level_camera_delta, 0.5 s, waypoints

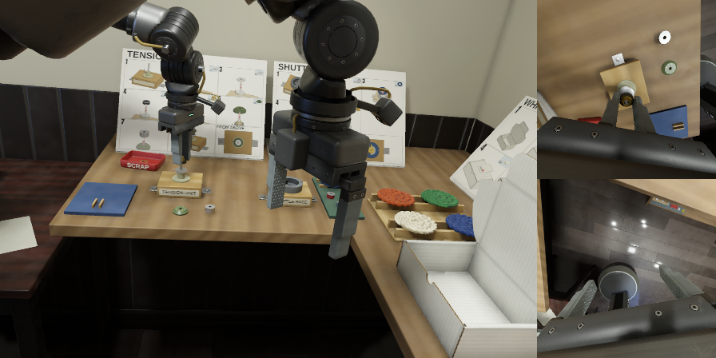R 67 245 429, 0 100 0, 56 0 -83, 110. L -166 374 902, 0 100 0, -42 0 -91, 23. Camera 462, 4 41 91, 100 -10 0

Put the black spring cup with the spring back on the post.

R500500500 L500514500500500500494
